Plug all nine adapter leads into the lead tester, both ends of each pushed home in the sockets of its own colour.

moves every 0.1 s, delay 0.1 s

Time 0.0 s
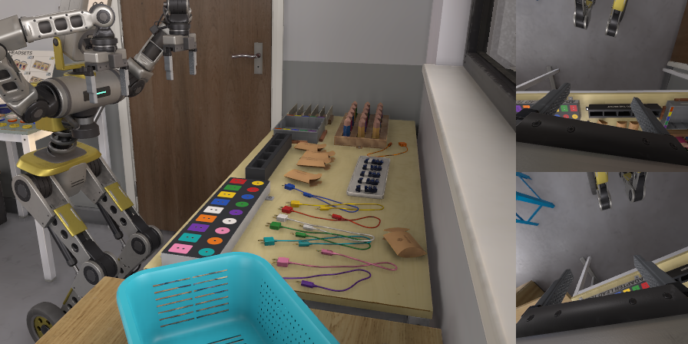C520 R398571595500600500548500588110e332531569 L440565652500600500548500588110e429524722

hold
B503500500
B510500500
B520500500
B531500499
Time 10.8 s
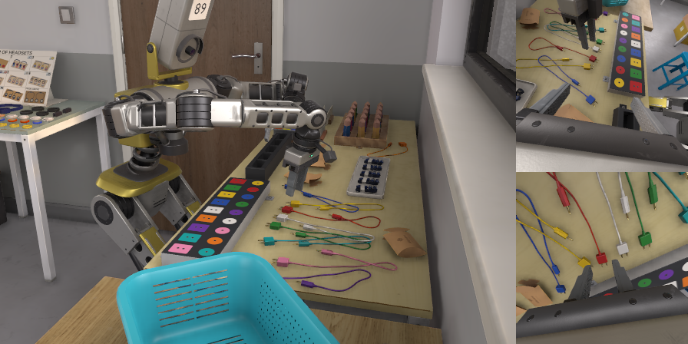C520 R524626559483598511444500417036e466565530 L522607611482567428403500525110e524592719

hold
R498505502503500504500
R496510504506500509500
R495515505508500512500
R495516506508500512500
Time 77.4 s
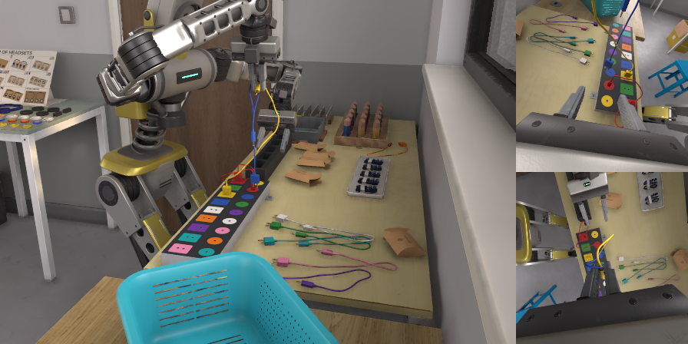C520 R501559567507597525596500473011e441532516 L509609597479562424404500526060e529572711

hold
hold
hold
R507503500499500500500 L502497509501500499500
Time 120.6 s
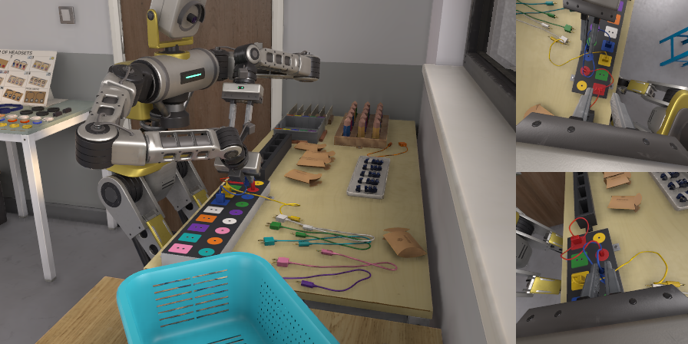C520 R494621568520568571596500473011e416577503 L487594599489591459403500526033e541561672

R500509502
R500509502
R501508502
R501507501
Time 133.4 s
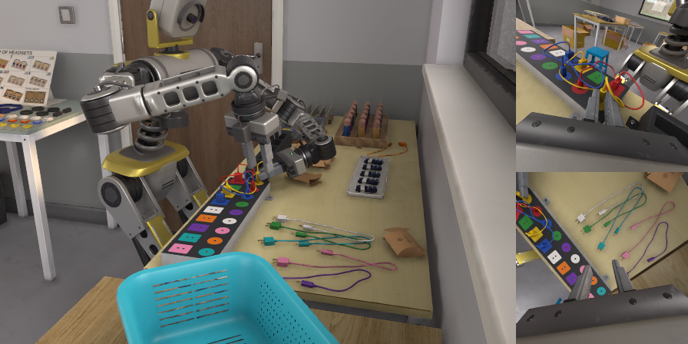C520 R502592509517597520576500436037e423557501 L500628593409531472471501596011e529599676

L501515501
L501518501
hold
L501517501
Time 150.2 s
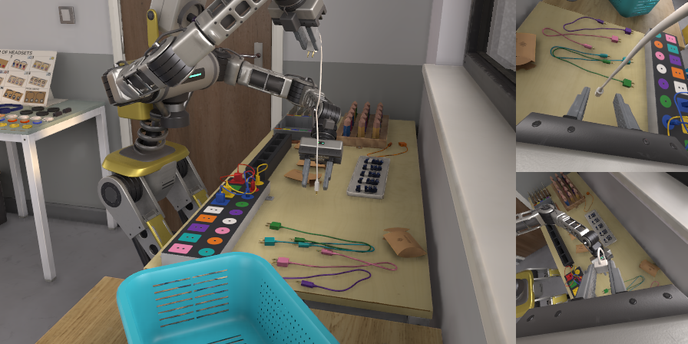C520 R532530544538576552580500441022e456535518 L537619551479571432404497527044e537579659

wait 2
L502498494495499500490
L505496489491499499482
L504498491493500499500
hold
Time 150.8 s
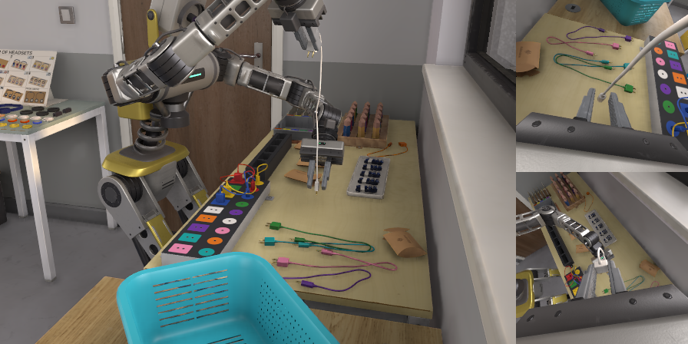C520 R532530544538576552580500441022e456535518 L538618548481565427403500526026e537581659

hold
hold
L500499500500500500474
hold
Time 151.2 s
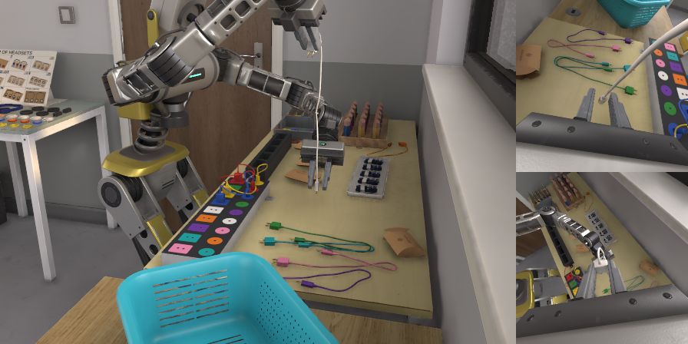C520 R532530544538576552580500441022e456535518 L538618548480565426403501526013e536582659

hold
hold
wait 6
R490504497500499500500 L489497496
R479508492500497500500 L476494492e502492494
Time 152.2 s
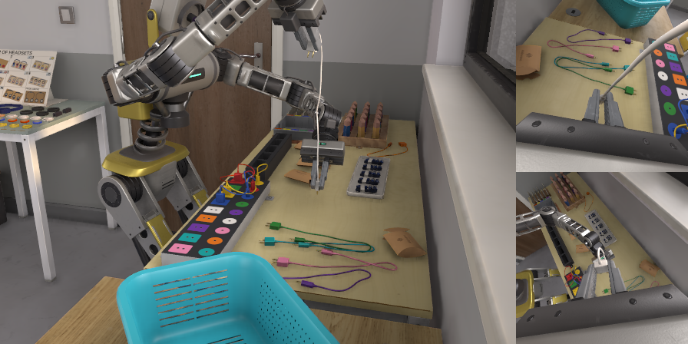C520 R531531544538577552581500441022e456535518 L538618548480565426403501526010e536582659

R466512486500496500500 L461490486501500500500
R458516484500496501500 L451487483
R452518482500495501500 L444484481501500500500
R449519481500494500500 L442483480502500499500
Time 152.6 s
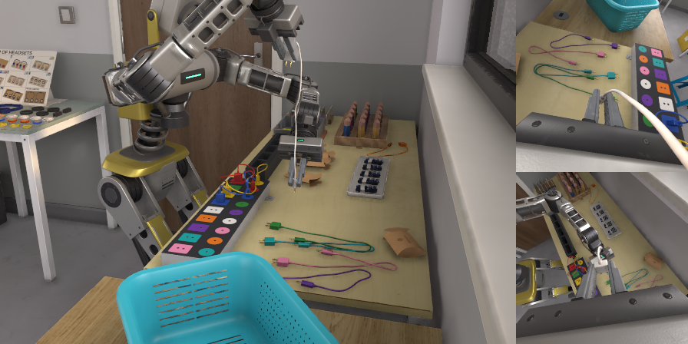C520 R516536538535577553583500445022e445542510 L520614541480565427403500526010e537578655

R449519481501494500500e454518482 L441484480
R448519481501494501500 L441486480501500500500
R448519481500494501500 L445496481501500501500
R449520480500494500500 L451509483
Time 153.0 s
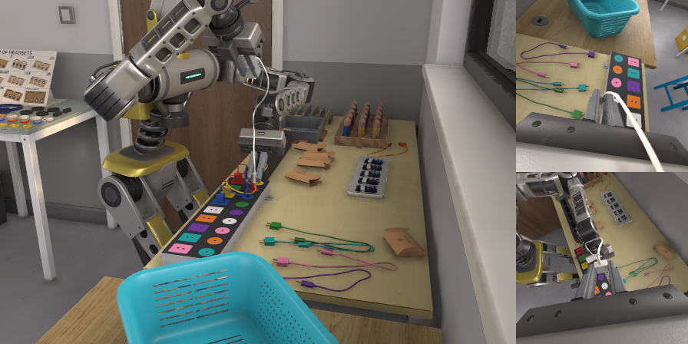C520 R494544530531576557588500452022e426550502 L495607533481567428404501526010e533573641

R451519481500495500500 L468522489501500500500
R454517483500495501500 L485530495
R461514486500495501500 L496526499
R469512488500496501500 L499518500
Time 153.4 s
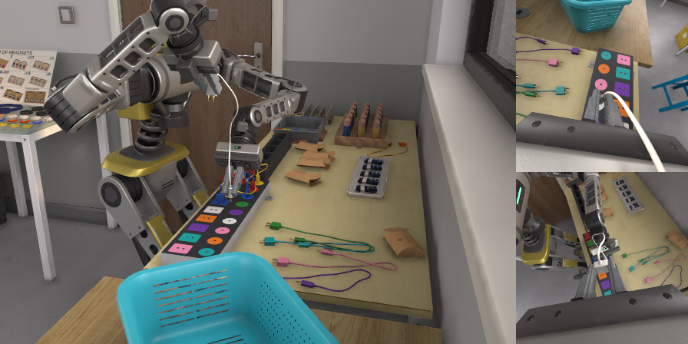C520 R473552523527576559591500459022e406556501 L483617529481568429404500526010e527577632

R478509491 L500508500
R486505495500499500500
R493502498 L501500500
R498501499
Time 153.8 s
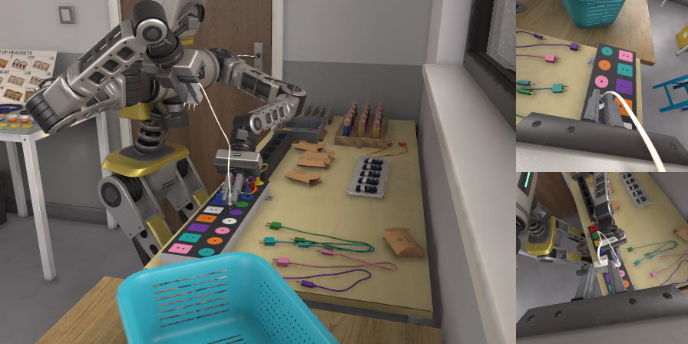C520 R465556519525576560592500461022e396557503 L483620529481568429404500526010e526580632

hold
hold
hold
L500504500
L500508499
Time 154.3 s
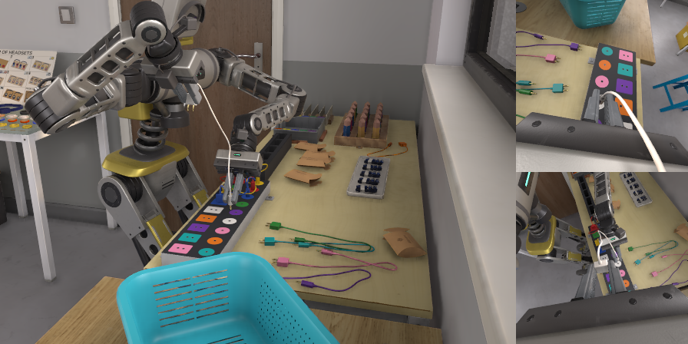C520 R465556519525576560592500461022e396557503 L483620529481568429404500526010e526580632

L499510498
L499510497
L499509497
L499508498
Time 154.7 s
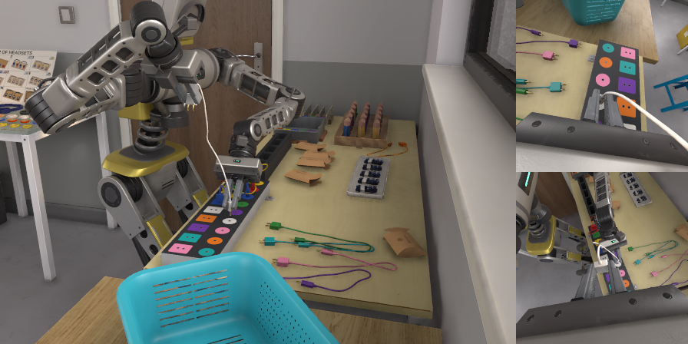C520 R465556519525576560592500461022e396557503 L483624528481568429404500526010e525582632

L499506499
L500505499
L500505499
L500505500
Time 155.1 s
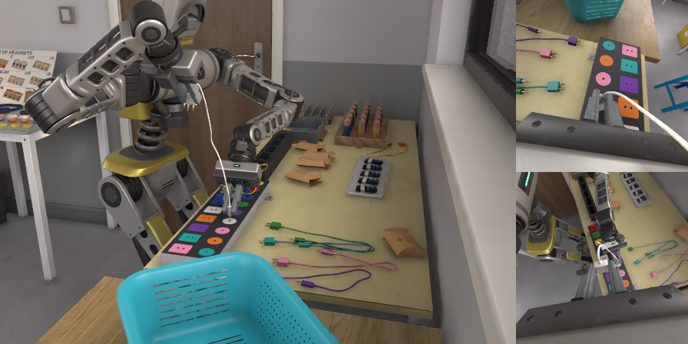C520 R465556519525576560592500461022e396557503 L483627527481568429404500526010e524584631

hold
hold
L501507502
L501510503
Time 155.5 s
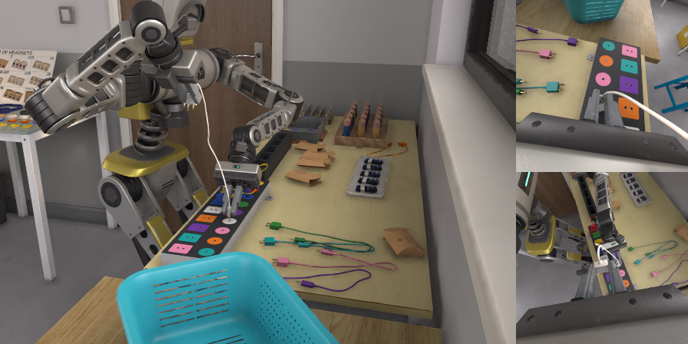C520 R465556519525576560592500461022e396557503 L483627527481567428404500527010e523584632

L502513503
L502514503
L502516503
L502517504
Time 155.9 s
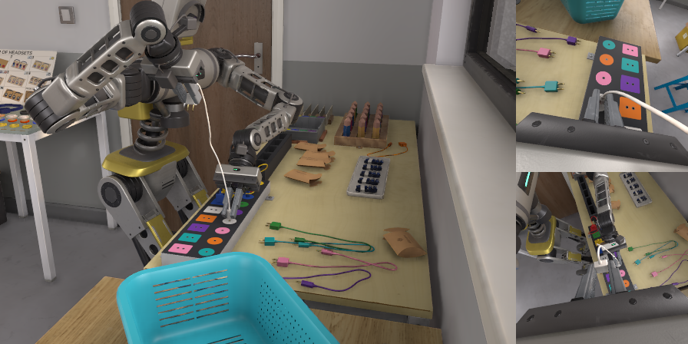C520 R465556519525576560592500461022e396557503 L483629527480566427404500527010e523586632

hold
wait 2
L502518503
L502519503
L502520503
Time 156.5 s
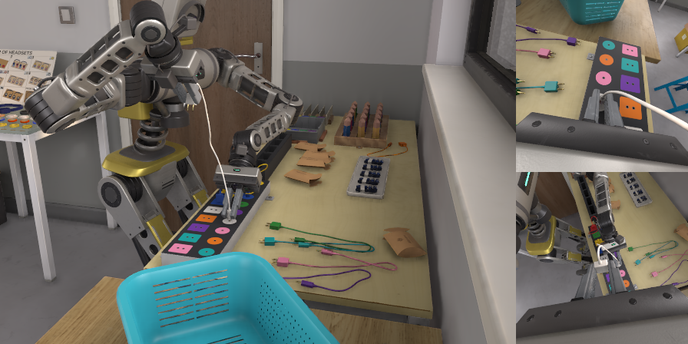C520 R465556519525576559592500461022e396557503 L483629527480565427404501527010e523587633

hold
L502521503
L502520503
R501500499
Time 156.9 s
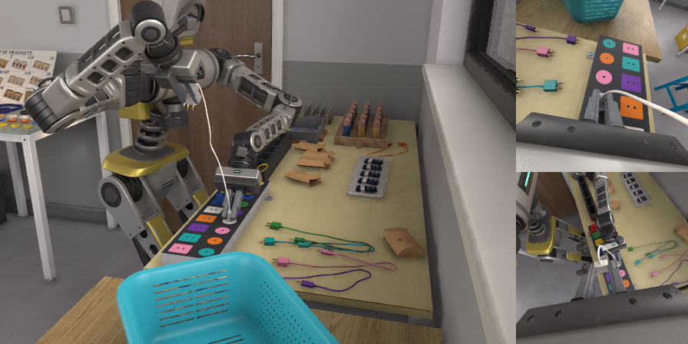C520 R465556519525576559592500461022e396557503 L483630527480565427404501527010e523587632

hold
hold
L501512503
L501505502
L501501502
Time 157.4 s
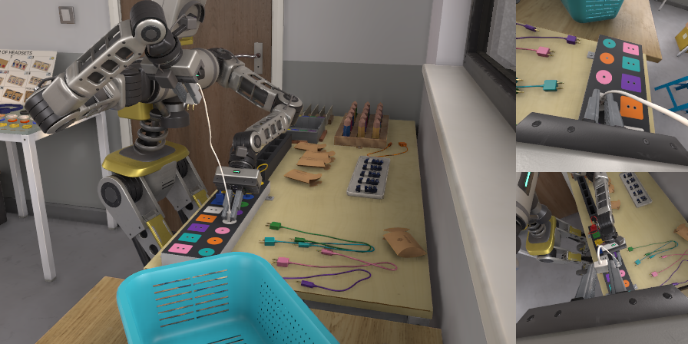C520 R465556519525576560592500461022e396557503 L483630527480566427404501527010e523587632

L501499502e502493498
L501498502
hold
hold
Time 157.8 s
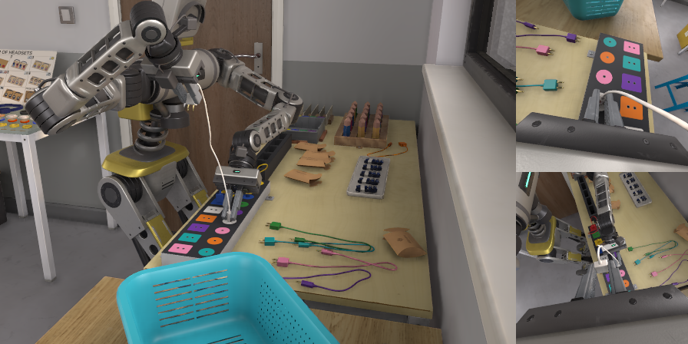C520 R465556519525576560592500461022e396557503 L483630527480567429404500527010e523585631

L501498502500500500512
L501499502
L501500502
hold
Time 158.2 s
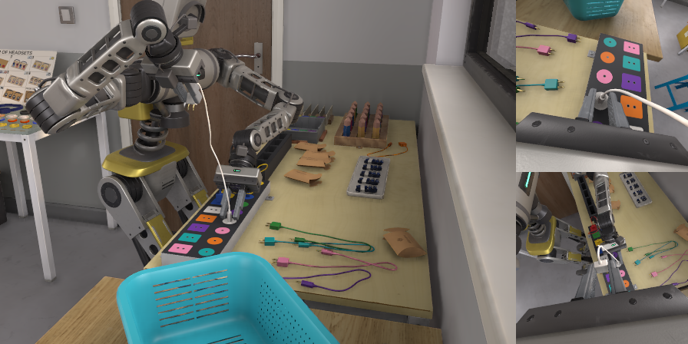C520 R465555519525576560592500461022e396557503 L483630527480567428404500526022e523585632

hold
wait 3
R501503505498499501500 L501490507
R503506511497499501500 L504479515
R505509518496499501500 L508468526501500500500
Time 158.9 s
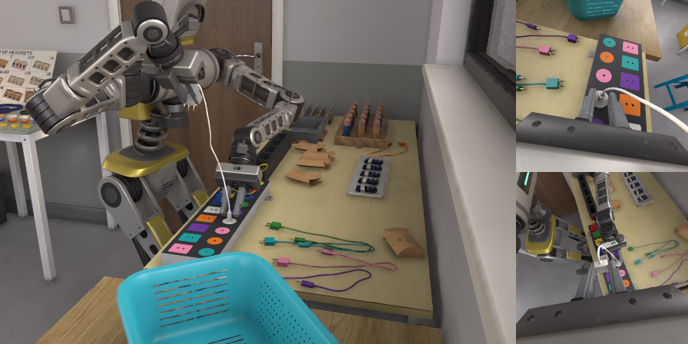C520 R465556520524578558593500462022e396557503 L483627529481567429404500527022e524585633

R506512523495498502500 L510462536502500500500
R508516529493497503500 L512461544503500499500
R510519535492497503500 L513464550503500499500e523473539
R511522542491497503500 L514466553504500499500e520472542
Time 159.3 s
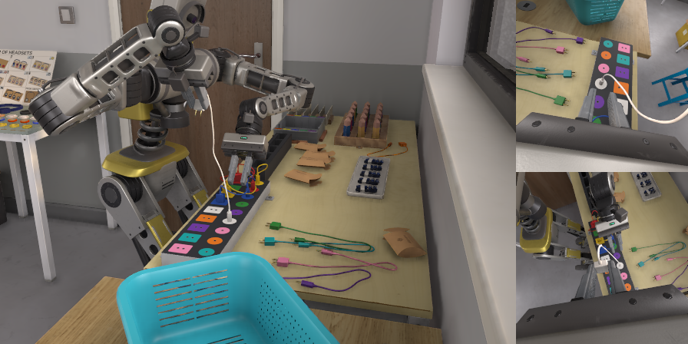C520 R468562531519583552594500465022e398558502 L488612545481570431404500526022e533577644

R512525547490496503500e525499496 L514467552504500499500e516473544
R513531547491496503500e529502496 L512471546504500499500
R512536543495496502500e526506498 L510476538
R507545528505496499500 L507483526502501500500
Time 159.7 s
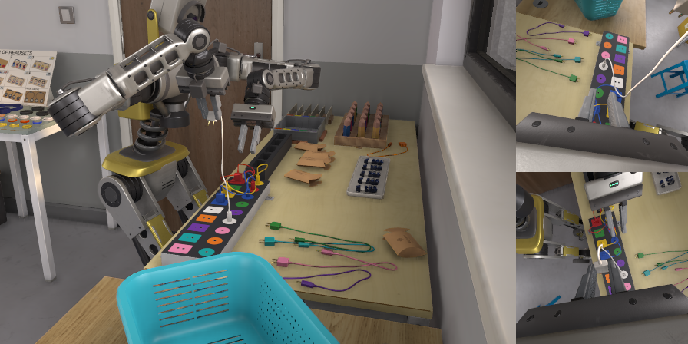C520 R474574551513590541596500470022e408558501 L493598566483573434403501526022e540566662

R503551510516497495500 L504489516502500500500
R497553490526498493500 L501495507
R494550477530500492500
R493549471528501492500
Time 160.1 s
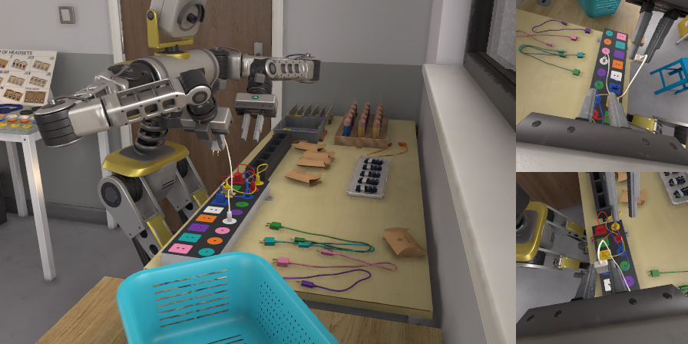C520 R474596553516575564597501475022e399565502 L495594572483574435403500526022e541562669

R493548473522501493500
R495543481514501495500
R496536488507500498500
R498525493
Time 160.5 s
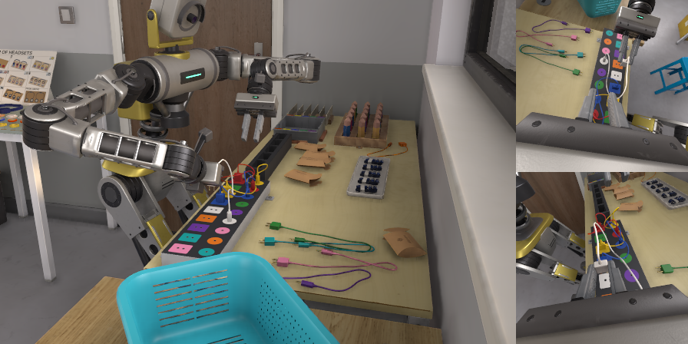C520 R472615544523552582596500473022e389567505 L495594572483574435403500526022e541562669

R499516496
R500508499
hold
R500500500
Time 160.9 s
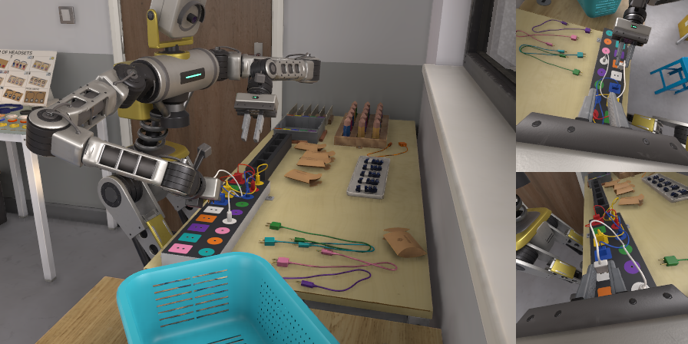C520 R471621542522551583597500474022e391570505 L495594572483574435403500526022e541562669

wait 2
R501503502
R502506504
R502509506
R501510506
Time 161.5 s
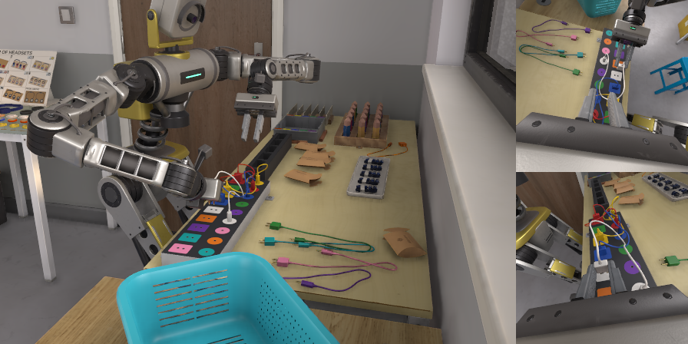C520 R472622543522551583597500474022e391571505 L495594572483574435403500526022e541562669

R501509505
R501507504
R501506502
R501506502
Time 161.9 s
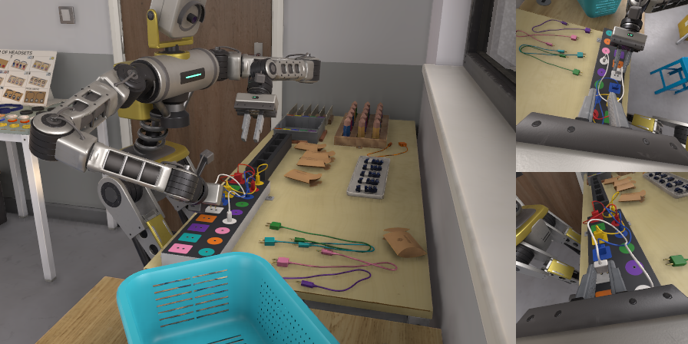C520 R472626545522551583597500474022e392572505 L495594572483574435403500526022e541562669

R500505500
R500504500
R499504499
hold
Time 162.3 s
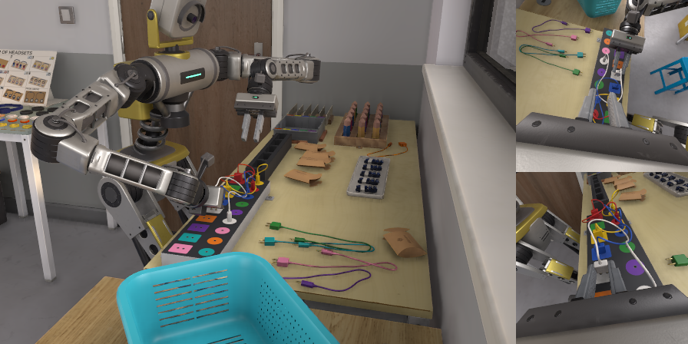C520 R472627546522551583597500474022e393573505 L495594572483574435403500526022e541562669

hold
hold
R499506498
R499509498
R499512497
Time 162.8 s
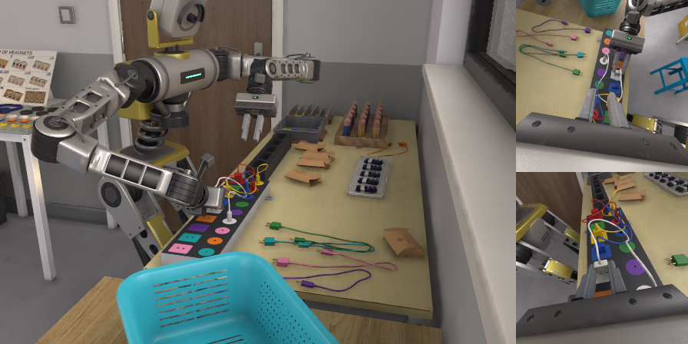C520 R472628546522550583597500474022e393574505 L495594572483574435403500526022e541562669

R499513497
R499516498e503500499
R499518498
hold
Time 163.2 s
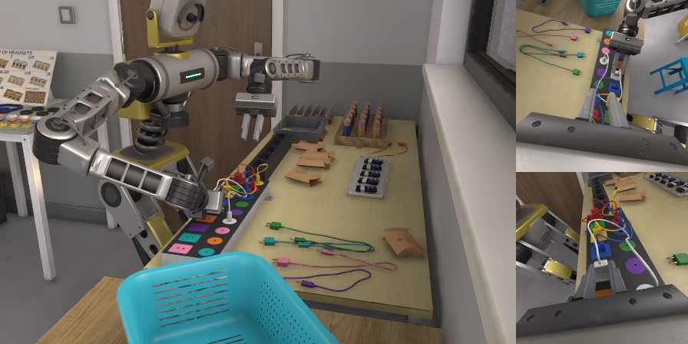C520 R472629546523548585597500474022e394574505 L495594572483574435403500526022e541562669

hold
R499514498
hold
R499513498
R499509499
R499504499
R500501499
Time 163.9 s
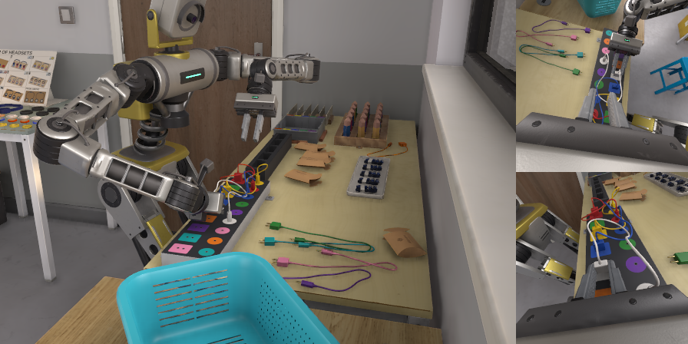C520 R472630546522549584597500474022e394574505 L495594572483574435403500526022e541562669

R500498499
L500500500
hold
hold
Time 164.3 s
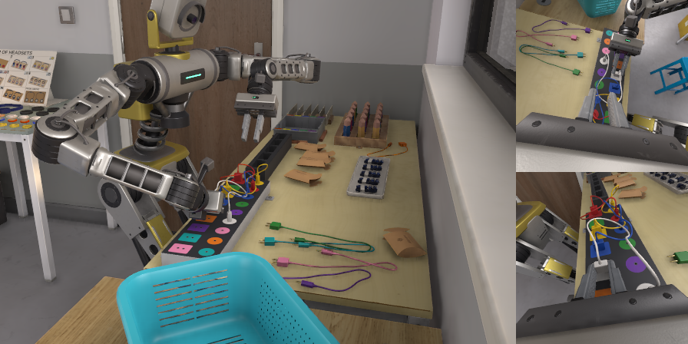C520 R472630546523551583597500474022e394574505 L495594572483574435403500526022e541562669

R500498499500500500511
R500499499
hold
hold
